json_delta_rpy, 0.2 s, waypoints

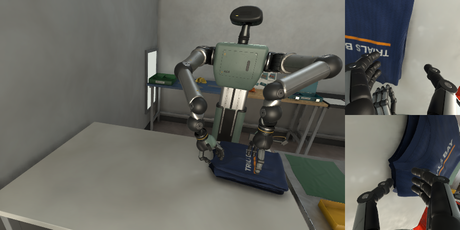R 573 6 87, -31 41 -86, -51 69 51, 40, tips 0 -29 145, 23 28 147, 0 28 146, -23 27 147. L 605 189 154, 0 -1 -100, 99 14 0, 99, tips 0 59 145, 23 -57 147, 0 -57 147, -23 -58 146. Base. Camera 1364 88 645, -85 -34 -41, -40 92 6

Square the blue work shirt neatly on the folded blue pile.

{"right": {"position": {"x": -2.3, "y": 1.8, "z": -8.0}, "rotation": {"roll": 0.0, "pitch": 0.1, "yaw": -1.0}, "thumb": {"thumb_x": 0.0, "thumb_y": 0.6, "thumb_z": -0.1}, "index": {"index_x": 0.0, "index_y": 0.4, "index_z": 0.2}, "middle": {"middle_x": 0.0, "middle_y": 0.1, "middle_z": -0.1}, "ring": {"ring_x": 0.0, "ring_y": 0.3, "ring_z": 0.1}}, "left": {"position": {"x": 0.0, "y": 0.1, "z": 0.0}, "thumb": {"thumb_x": 0.0, "thumb_y": -0.4, "thumb_z": 0.1}, "index": {"index_x": 0.0, "index_y": 0.3, "index_z": -0.1}, "middle": {"middle_x": 0.0, "middle_y": 0.0, "middle_z": -0.1}, "ring": {"ring_x": 0.0, "ring_y": -0.1, "ring_z": -0.1}}}
